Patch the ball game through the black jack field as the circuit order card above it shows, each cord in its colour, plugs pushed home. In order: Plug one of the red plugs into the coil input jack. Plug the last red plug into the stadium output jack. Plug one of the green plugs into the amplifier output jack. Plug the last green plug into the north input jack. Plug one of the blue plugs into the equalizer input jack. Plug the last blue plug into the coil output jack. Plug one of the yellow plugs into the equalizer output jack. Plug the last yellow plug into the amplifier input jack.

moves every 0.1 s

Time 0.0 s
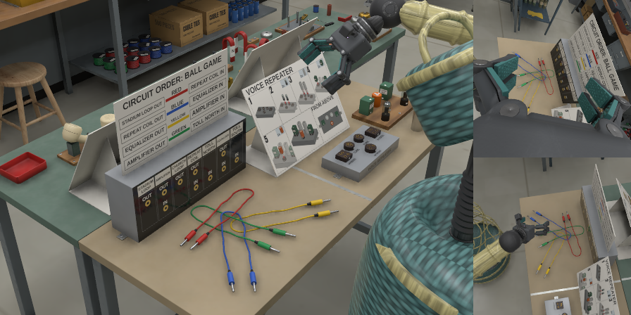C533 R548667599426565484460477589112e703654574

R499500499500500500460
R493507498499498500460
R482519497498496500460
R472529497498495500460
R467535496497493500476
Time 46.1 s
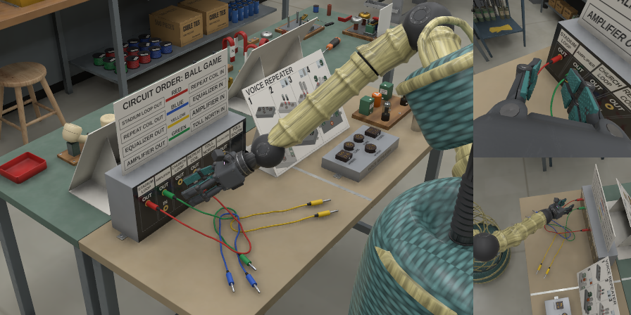C533 R471743581416553497496500600050e613636593

R509503494500480500500
R509503495500481500500
R509503496500481499500
R509502495500480499500
R509503495500480500500e520556509
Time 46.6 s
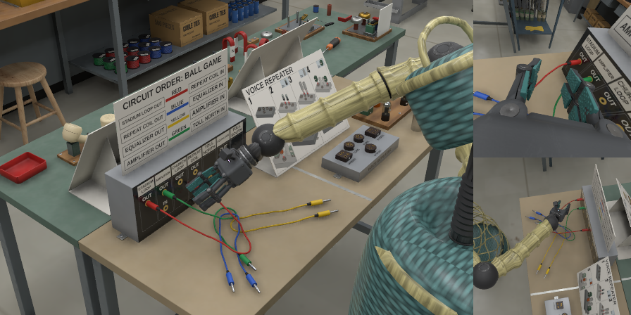C533 R476744578422555471465500594050e631665602

R510503495500481500500
R510503495500481500500
R508502495500481500500
R508503494500481499500
R508503494500481499500
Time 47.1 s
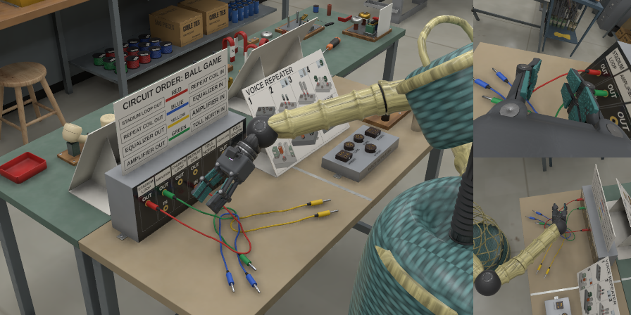C533 R481746575439556444432500573050e632680604

R509503494500481499500e488513501
R509503494500481499500
R509504494501481499500
R508502494501481500500
R508503494501481500500
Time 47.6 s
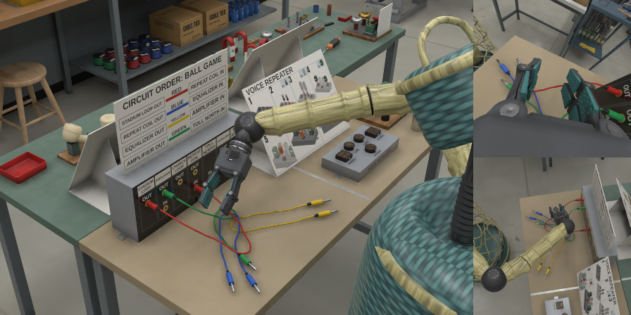C533 R487747572463557427411499545050e624684604

R509503494501481499500e479505499
R509503495501481499500
R509503495501481499500
R508502494501481499500
R508504494501481499500
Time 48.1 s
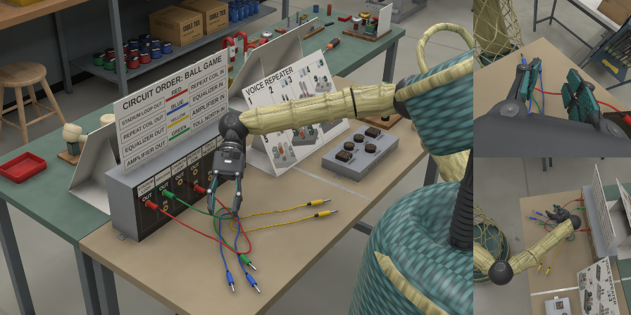C533 R492749570490558419401500512050e613685604

R509503494501480500500e477502498
R509503495501481500500e479503498
R509504495502481500500e478500496
R509505494502481499500
R509503494501481499500
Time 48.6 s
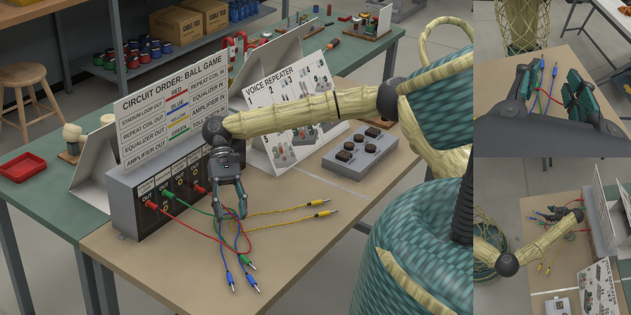C533 R497751567519560422403500476050e602686602

R508500496501481500500
R509503496502481500500e482500496
R509504495502481500500
R509510494501482500500
R509516493501484500500e482495495
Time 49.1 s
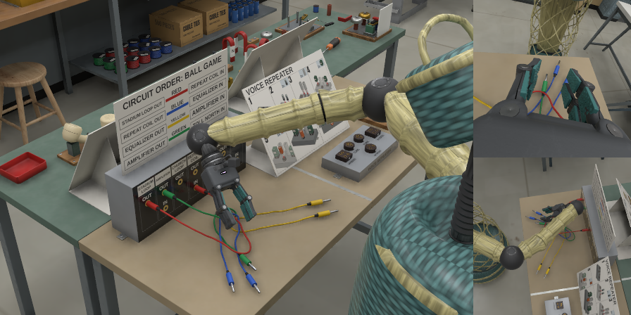C533 R502753565544561434417500444050e592685600

R507522494501490500500e487494496
R504523496e493501498
R502518497e495504499
R501512499500500500500
hold
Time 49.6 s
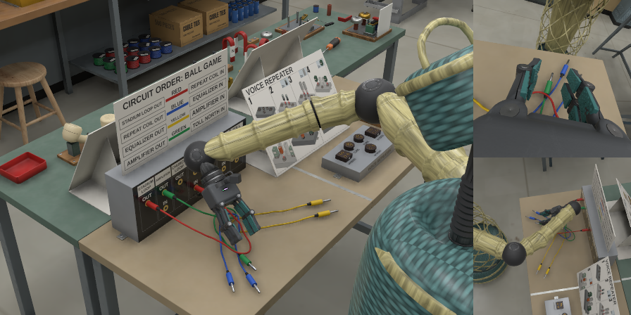C533 R504763563550561439423500437050e588685599

hold
hold
R500500500
R500502499500500500475
R501510495503503502500
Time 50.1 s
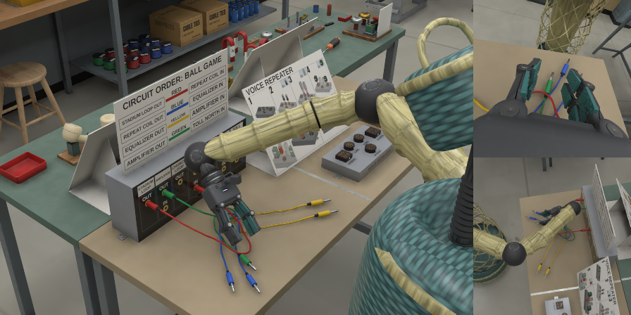C533 R504764563550562439423500437048e588686599

R502519491505506504500
R502522491505505504500
R501520494503503503500e506509502
R500516498
R500512501501500500500
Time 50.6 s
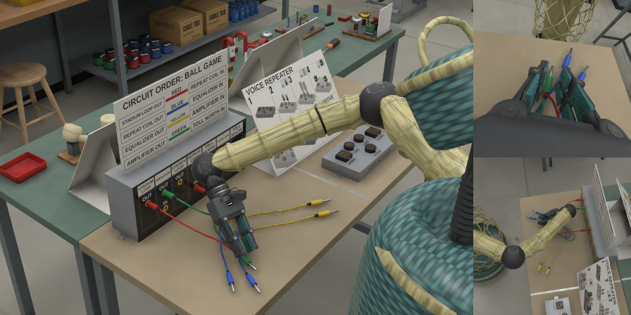C533 R505774559542568440419500442025e591688600

R503507502501497500500
R506503502500495500500
R507501502500495500500
R507501502500496500500
R505502502500497500500
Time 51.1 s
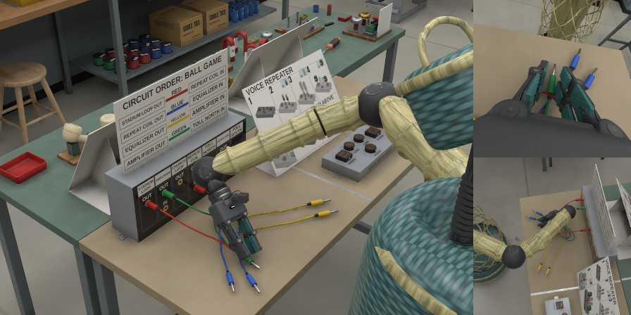C533 R507776560546568443422500437025e591688600

R503503502500498500500
R501502501
hold
hold
hold
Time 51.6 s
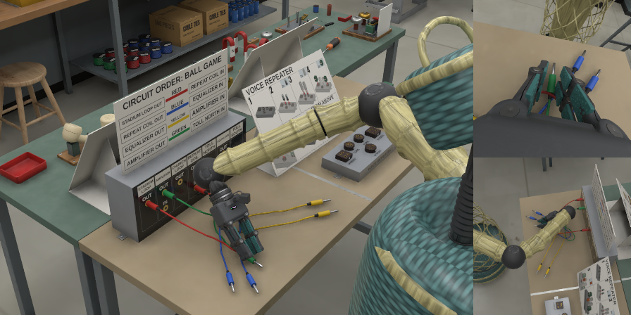C533 R509777561547568444424500435025e591689600

hold
R500500500501499500475
hold
R500500499500500500500
hold
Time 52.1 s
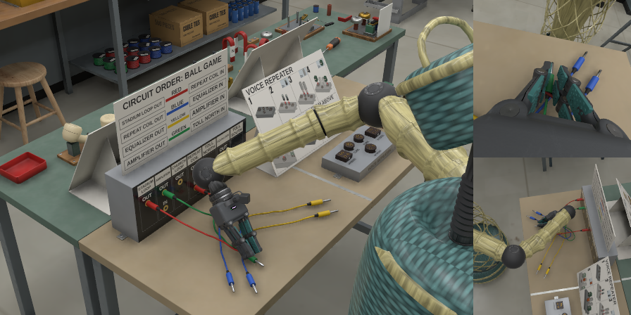C533 R509777561548568445424500435014e591688600

hold
R500500500
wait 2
R498482502e504495501
R496465504500501500500
R495458506499506500500
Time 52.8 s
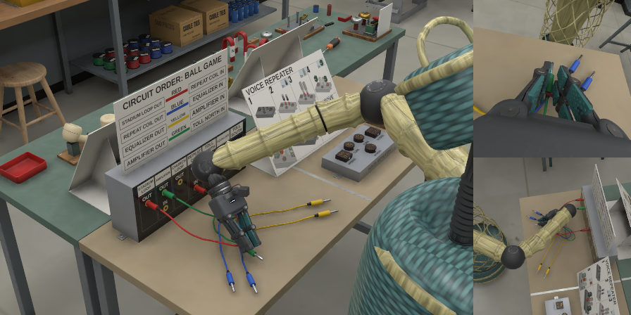C533 R508770562547568444424500435014e592685600

R494462506498512498500e515486503
R493472507497517498500
R494481507497519498500
R495486506497519499500
R494487505497519499500e523500504
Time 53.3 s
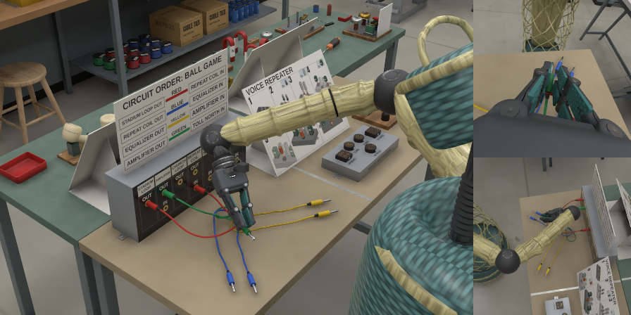C533 R505755566530565430408500460014e601680602

R495489506497519499500e523503504
R496491508497519499500e525503504
R496492510497519500500
R497494510497519501500
R497495510498520500500
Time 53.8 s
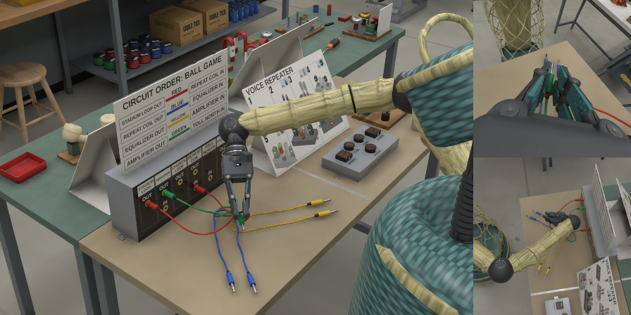C533 R502751570504561420400500495014e614681604

R497496511498520500500
R498497512498519501500e529503501
R498498512499519501500e532503500
R498499512499520501500e529504500
R499498513499520501500
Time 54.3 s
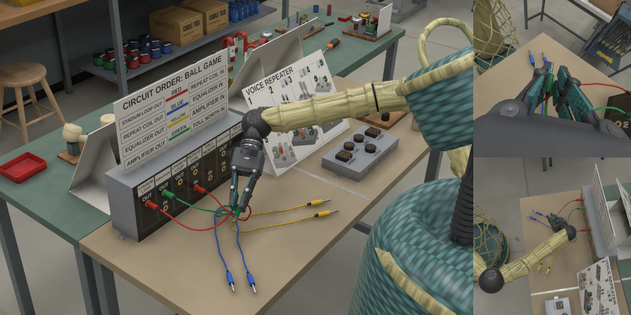C533 R501749577475558423405500531014e629682604

R499499513499520501500
R499500513499519501500
R498500513499519501500
R498500514499519501500e525502497
R499499514499519501500e526501496
